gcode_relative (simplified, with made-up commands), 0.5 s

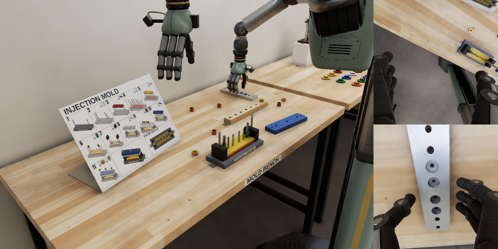R 485 -506 45, 0 3 -100, 39 92 3, 66, tips 0 -43 145, 23 41 146, 0 41 146, -23 41 146. L 438 348 413, 0 0 -100, 0 -100 0, 126, tips 0 76 145, 23 -74 147, 0 -74 147, -23 -74 147. Base. Camera 92 1113 655, 36 -82 -45, -92 -38 -4

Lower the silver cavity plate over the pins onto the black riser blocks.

T1 G91 G1 X-1.2 Y2.3 Z-15.8 A-0.3 B-0.3 C0.0 S66.1
